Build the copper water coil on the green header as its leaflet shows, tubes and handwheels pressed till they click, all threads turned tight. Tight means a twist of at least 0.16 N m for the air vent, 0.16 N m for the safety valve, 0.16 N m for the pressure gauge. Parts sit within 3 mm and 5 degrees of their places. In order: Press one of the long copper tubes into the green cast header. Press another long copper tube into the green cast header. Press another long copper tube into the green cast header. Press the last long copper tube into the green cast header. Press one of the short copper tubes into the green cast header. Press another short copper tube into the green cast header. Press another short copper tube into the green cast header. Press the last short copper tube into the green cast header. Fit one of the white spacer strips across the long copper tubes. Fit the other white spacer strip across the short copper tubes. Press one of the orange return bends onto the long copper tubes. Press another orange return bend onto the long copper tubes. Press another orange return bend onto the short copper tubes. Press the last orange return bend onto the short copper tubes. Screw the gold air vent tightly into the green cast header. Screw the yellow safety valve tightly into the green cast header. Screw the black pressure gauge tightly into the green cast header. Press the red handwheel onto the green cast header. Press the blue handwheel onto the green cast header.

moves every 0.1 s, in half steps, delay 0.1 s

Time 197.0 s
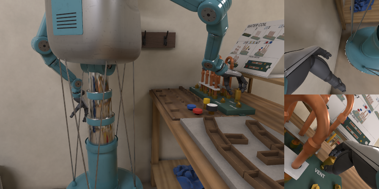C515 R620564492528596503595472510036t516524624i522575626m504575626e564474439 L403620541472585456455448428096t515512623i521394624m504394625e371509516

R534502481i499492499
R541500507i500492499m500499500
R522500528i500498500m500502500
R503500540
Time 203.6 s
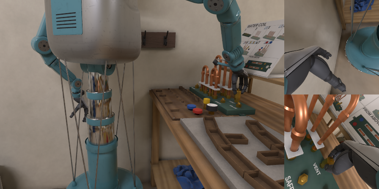C515 R622564492500600500585500553024t516527624i521566625m504566624e569465439 L402620541472585456455448427096t515512623i521394624m504394625e371509516

R500500500500480500500t500499500i500501500m500501500
R498500501500470500500t500501500i500499500m500500499
R498502501498468501500i500499500m500499500
R500500500500476500500m500499500
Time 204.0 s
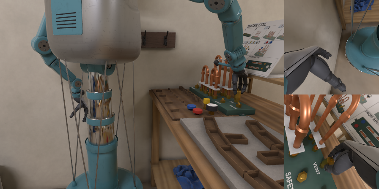C515 R622564492500600500578500563026t517526624i522567625m504566624e570464440 L402620541472585456455448427096t515512623i521394624m504394625e371509516

hold
hold
Rt499503499
hold
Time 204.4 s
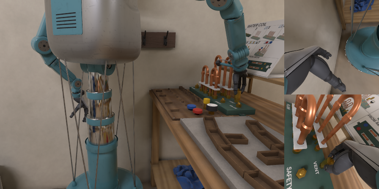C515 R622564492500600500571500571025t517526624i522567625m504566624e571462443 L402620541472585456455448427096t515512623i521394624m504394625e371509516

R500500500498502501500t498500500i499501500m500499501
R500502500498510501500t498506499i499497499
R499502498500520500500t500518495i499489497m500495498
R499502498500532500500t502530489i499482494m501492496
R502500499500542500500t503531488i499480493m501490495
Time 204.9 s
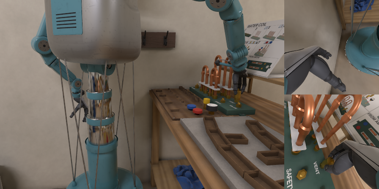C515 R622564492500600500576500565023t516527624i521566625m504565625e570463441 L402620541472585456455448427096t515512623i521394624m504394625e371509516

R502498499500546500500m501489496
R502498499499546498500i499480493
R502498499499542498500
R502498499500536500500
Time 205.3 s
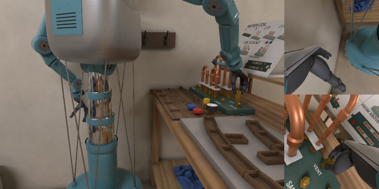C515 R622564492500600500592500539022t516529624i521566625m504565625e568467439 L402620541472585456455448427096t515512623i521394624m504394625e371509516

R502500499500532500500
R502500499500530500500
R500498497500530500500
R500500497500532500500
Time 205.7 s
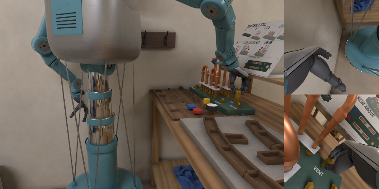C515 R622564492500600500599500515022t516529624i520565625m504565625e567471440 L402620541472585456455448428096t515512623i521394624m504394625e371509516

R500500497500532500500
R500498497500532500500
R500500497500530500500
R500500497498530501500
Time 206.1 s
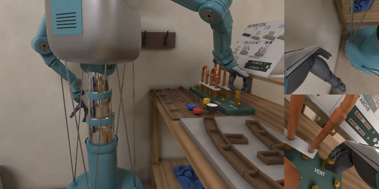C515 R622564492500600501600500493022t516529624i520566625m504565625e566474442 L402620541472585456455448428096t515512623i521394624m504394625e371509516

R500498497498532501500
R500500497498532501500
R499500498499532498500
R499498498499528498500
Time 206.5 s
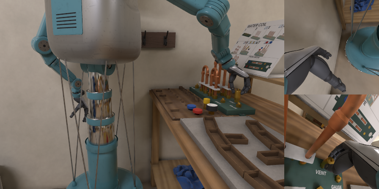C515 R622564492500600500595501470021t516528624i520565625m504564625e565478446 L402620541472585456455448428096t515512623i521394624m504394625e371509516

R499500498500518500500
hold
hold
R500500500500500500500
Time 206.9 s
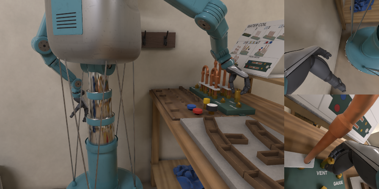C515 R622564492500600500590500457022t516529624i520565625m504565625e565480449 L402620541472585456455448428096t515512623i521394624m504394625e371509516

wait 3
R500500500500500500500
Rt504530488i500480493
hold
hold
R500500500500496500500t504529489i498482494m500490496
R500500500498486501500t502514496i499491497m500495498
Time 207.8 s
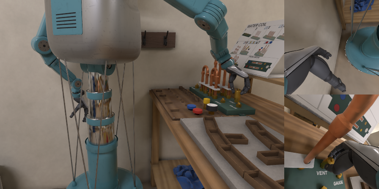C515 R622564492501600501590500457021t516528624i522565625m504565625e565480449 L402620541472585456455448427096t515512623i521394624m504394625e371509516

R499500498498474501500t499500500i501500500m501500500
R500500497498468501500t499499500i501501500m500501500
R499500498500464500500t498499500i500501500m500502500
R500500500500440500500t498499500i500502500m500503500
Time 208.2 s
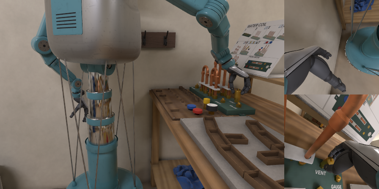C515 R622564492500600500597500474025t517526624i522567625m504566625e565478446 L402620541472585456455448427096t515512623i521394624m504394625e371509516

R500500500501412502500i500501500m500501500
R499500498501396502500
R499500498501400502500t500501499i500498500
R500498500500436500500
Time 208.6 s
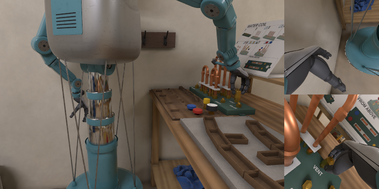C515 R622565492500600499594501535028t516525624i522568625m504567625e567470439 L402620541472585456455448427096t515512623i521394624m504394625e371509516

R501498502502474499500i500497500
Rt499499501i499499500
Rt500504500i499497499m500499500
hold
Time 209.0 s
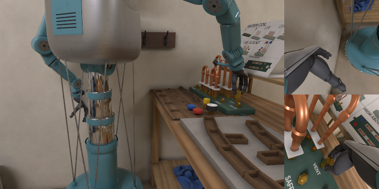C515 R622564492500600500585500553027t516525624i522567625m504567625e568467438 L402620541472585456455448427096t515512623i521394624m504394625e371509516

R500500500500506500500t500508498i499495498m500497499
R500500500500516500500t501513497i499492498m500496499
R500500500500524500500t501515496i499490497m500496498
R502498499500528500500t502517495i499488497m500495498
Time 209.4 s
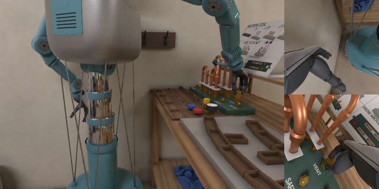C515 R622564492500600500588500547023t515528624i521566625m504566625e568467438 L402620541472585456455448427096t515512623i521394624m504394625e371509516

R502498499500530500500t503520494i499486496m500493498
R502498499500532500500t505523492i499484495m500492497
R502498499500532500500t506526490i499483494m500492497
R502500499500532500500t507529488i499481493m501491496e501508510
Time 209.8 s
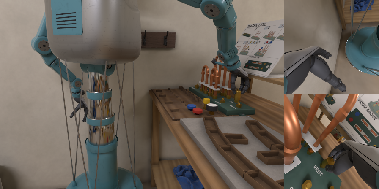C515 R622564492500600500596500527022t513528623i522565625m504565625e567470438 L402620541472585456455448427096t515512623i521394624m504394625e371509516

R502498499500528500500
R502498499500520500500
R502498499499514498500t509528489
R500498497499512498500
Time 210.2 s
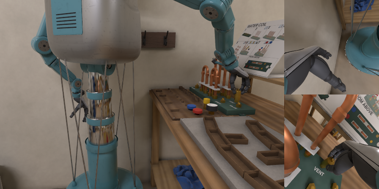C515 R622564492500600500599500510021t511529623i523565625m505565624e566472440 L402620541472585456455448428096t515512623i521394624m504394625e371509516

R500500500500500500500
hold
Rt511529489m500490496
hold
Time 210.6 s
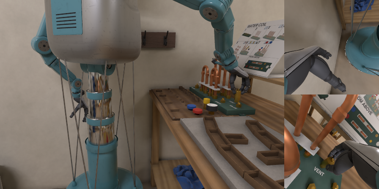C515 R622564492500600500600500510021t512529623i523565625m504565624e566472440 L402620541472585456455448427096t515512623i521394624m504394625e371509516

hold
R500500500500518500500
R500500500500534500500
R500500500500544500500t512529488
R500500500500542500500
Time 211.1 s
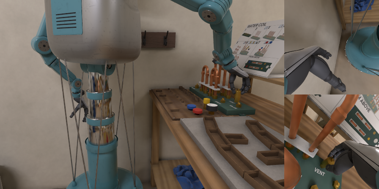C515 R622564492500600500600500495021t511529623i523565625m504565624e566474441 L402620541472585456455448427096t515512623i521394624m504394625e371509516

R500500500500528500500
hold
Rt514529488i497481493
hold
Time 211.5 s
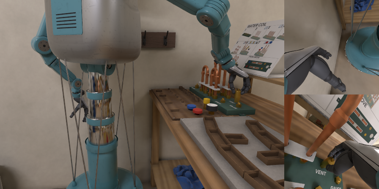C515 R622564492500600500598500479021t511529623i523565625m504565624e565477444 L402620541472585456455448427096t515512623i521394624m504394625e371509516

hold
R499500498500490500500t508515496i498490497m500495498
R500500497500476500500t500501500i501500500m500499500
R500500497500470500500t500499500i501501500m500501500
R500496497498474501500t499499500i500501500m500502500
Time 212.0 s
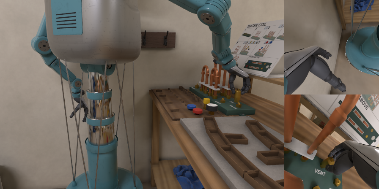C515 R622564492501600501600500491023t512527624i523566625m504566625e565476442 L402620541472585456455448427096t515512623i521394624m504394625e371509516

R499480498500484500500t499499500i500501500m500503500
R496460498500492500500t499498500i500502500m500503500
R485448495500496500500t501492500i499508500m500508500
R469452490501494502500t503492500i498508500
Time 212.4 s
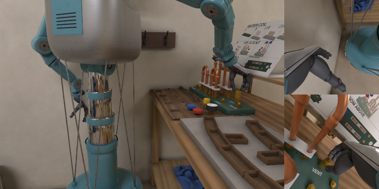C515 R622559491501600500600499502028t511526624i523569625m504569625e567470439 L402620541472585456455448427096t515512623i521394624m504394625e371509516

R450470485501484502500i498505500
R435492480500476500500m500502501
R419512475498470501500t501499501
R410526473498470501500
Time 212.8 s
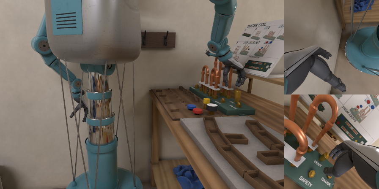C515 R610554488501600500599499514042t514518624i521575625m504576625e568458433 L402620541472585456455448427096t515512623i521394624m504394625e371509516

R407530470498470501500
R407532470501470502500t501500500
R411530472501470502500
R417528475500472500500
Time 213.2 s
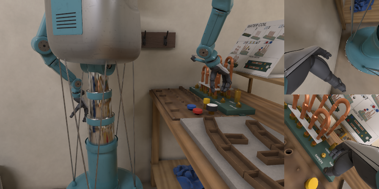C515 R591560482500600500593500536042t515518625i521575625m504576626e568453431 L402620541472585456455448427096t515512623i521394624m504394625e371509516

R433522479498478501500
R454516484498484501500
R475508493
hold
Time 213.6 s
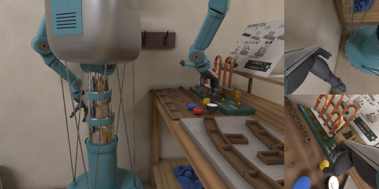C515 R579564477500600499587500549043t515518624i521575625m504576626e567454429 L402620541472585456455448427096t515512623i521394624m504394625e371509516

hold
hold
R503516500
R503532500t500503500i500498500m500497500
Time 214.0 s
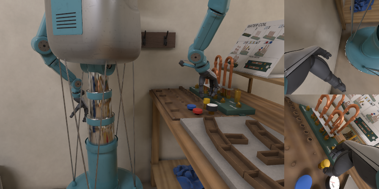C515 R578565477500600499587501549043t515518624i521575625m504576626e566455429 L402620541472585456455448427096t515512623i521394624m504394625e371509516

R501534502502498499500t500508500i500492500m500491500
R501524502t500512500i500489500m500488500
R500512500500500500500t500504500i500498500m500499500
Ri500499500m500498500
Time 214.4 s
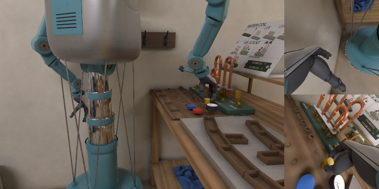C515 R578571478500600500587500550026t515526625i521567625m504566626e564461428 L402620541472585456455448427096t515512623i521394624m504394625e371509516

Rt500502499i500498499m500498499
Rt501508498i500493499m500494499
Rt501513497i499491498m500494498
Rt501514496i499491498
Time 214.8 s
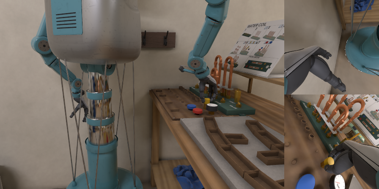C515 R579571477500600500587500549024t515527624i521566625m504565625e564461428 L402620541472585456455448427096t515512623i521394624m504394625e371509516

hold
hold
Rt501513497
Rm501495498
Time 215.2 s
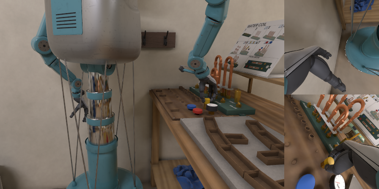C515 R578571477500600500587500549022t515528624i521566625m504565625e564461428 L402620541472585456455448427096t515512623i521394624m504394625e371509516

hold
hold
R503482500
R508464503
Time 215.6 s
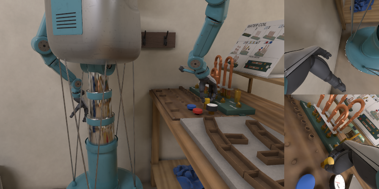C515 R578571477500600500587500549023t515528624i521566625m504565625e564461428 L402620541472585456455448427096t515512623i521394624m504394625e371509516

R523450511
R540446521
R562456531
R574472536
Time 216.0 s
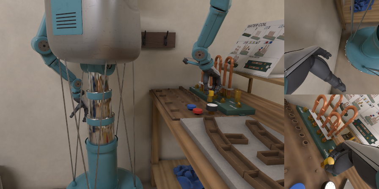C515 R585561481500600500587500549023t515528624i521566625m504565625e567452430 L402620541472585456455448427096t515512623i521394624m504394625e371509516

R578488538
R571498536
R556502528
R541502520
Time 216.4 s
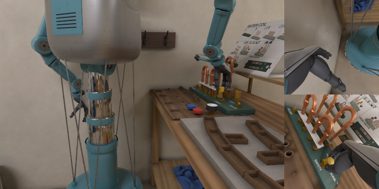C515 R600559488500600500587501549022t515528624i521566625m504565625e568453431 L402620541472585456455448427096t515512623i521394624m504394625e371509516

R522502510
hold
hold
hold
R498500501502500499500
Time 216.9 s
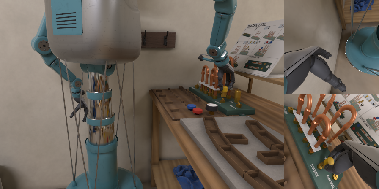C515 R604559490500600500587500549022t515528624i521566625m504565625e568457432 L402620541472585456455448427096t515512623i521394624m504394625e371509516

R497502500504500499500
R496506498
R499508498
R500508500
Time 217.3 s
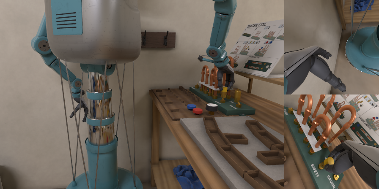C515 R603560490500600502587499549022t515528624i521566625m504565625e567457431 L402620541472585456455448427096t515512623i521394624m504394625e371509516

R500508500
R500508500
hold
hold
